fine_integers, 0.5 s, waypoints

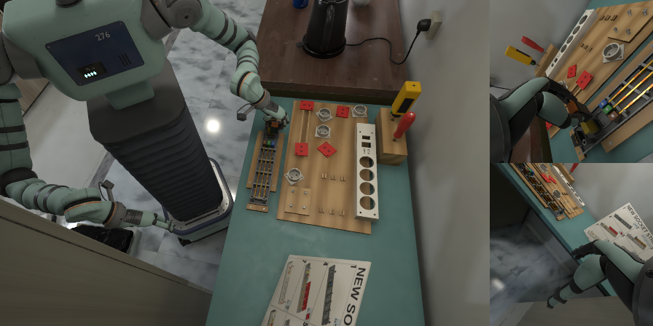R 439 -50 109, 0 0 -100, 47 88 0, 81, tips 13 -10 103, 18 89 104, 3 90 105. L 260 408 98, -13 0 -99, -54 -84 7, 23, tips 13 -22 104, 17 -57 105, 4 -57 105. Base. Camera 769 163 819, -50 12 -86, 38 92 -9
43867,-5015,10852,7619,30469,18,8060,1261,-1037,10329,1783,8900,10427,340,8964,10528,26015,40779,9760,29666,-8855,-1878,2268,1268,-2174,10434,1747,-5677,10528,381,-5726,10537,0,0,0

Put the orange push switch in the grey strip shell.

43862,-4993,10861,7617,30468,27,8060,1258,-1031,10331,1785,8896,10429,337,8960,10529,25551,39321,6142,29603,-8852,-2104,800,1434,-4027,9855,1756,-4345,10147,363,-5027,10315,-2,0,3
